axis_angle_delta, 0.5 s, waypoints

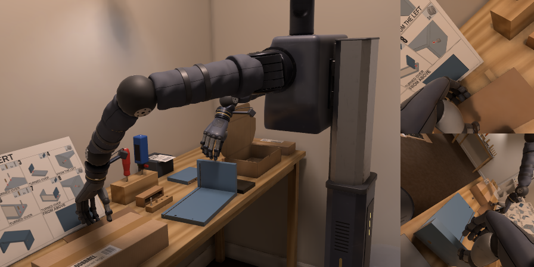R 383 -29 152, 18 6 -98, -24 97 1, 23, tips 15 28 125, 21 66 125, 4 66 126, -12 66 122, -28 69 109. L 515 421 48, -34 0 -94, -94 0 34, 50, tips 15 -14 124, 21 -80 125, 4 -80 125, -13 -80 122, -28 -82 109. Base. Camera -384 1145 569, 56 -79 -23, -82 -57 -4

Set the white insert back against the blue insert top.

right position: 0.0 0.0 0.0; gripper: 2.3; thumb: 0.0 0.0 0.0; index: 0.0 0.0 0.0; middle: 0.0 0.0 0.0; ring: 0.0 0.1 0.0; little: 0.0 0.0 0.0
left position: -1.7 -0.1 2.0; rotation: -0.07 1.00 0.01 2.1; gripper: 5.0; thumb: 0.0 0.0 0.0; index: 0.0 0.0 0.0; middle: 0.0 0.1 0.0; ring: 0.0 0.0 0.0; little: 0.0 0.0 0.0
